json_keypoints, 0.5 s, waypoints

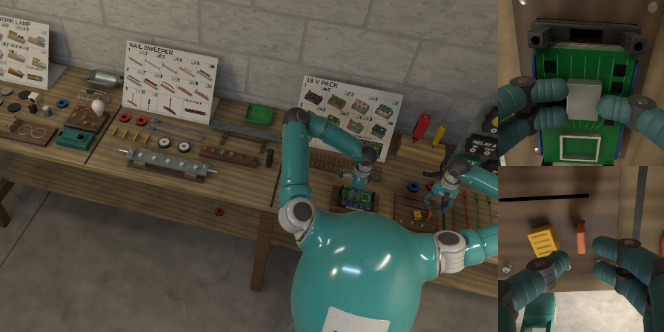R 385 -272 93, 0 0 -100, 0 -100 0, 18, tips 0 -18 146, 12 17 147, -12 17 147. L 385 31 55, 0 -1 -100, 100 0 0, 19, tips 0 20 129, 12 -16 130, -12 -16 130. Base. Camera -785 262 1485, 64 11 -76, 23 -97 6
{"right": {"points": [384.7, -272.3, 212.9, 384.8, -252.9, 93.0, 384.8, -290.9, 92.9], "thumb": [0.0, -17.9, 145.7], "index": [11.5, 17.2, 146.7], "middle": [-11.5, 17.0, 146.5]}, "left": {"points": [385.3, 32.3, 175.2, 404.4, 31.4, 55.1, 365.2, 31.2, 55.3], "thumb": [0.0, 19.8, 128.8], "index": [11.5, -16.4, 130.3], "middle": [-11.5, -16.4, 130.4]}, "base": [0.0, 0.0, 0.000]}

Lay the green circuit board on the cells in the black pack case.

{"right": {"points": [384.6, -272.3, 212.9, 384.7, -252.9, 93.0, 384.7, -290.9, 92.9], "thumb": [0.0, -18.0, 145.6], "index": [11.5, 17.3, 146.6], "middle": [-11.5, 17.1, 146.5]}, "left": {"points": [385.3, 32.3, 173.1, 397.1, 31.3, 53.0, 372.6, 31.2, 53.1], "thumb": [0.0, 13.1, 125.7], "index": [11.5, -10.5, 127.9], "middle": [-11.5, -9.4, 126.4]}}
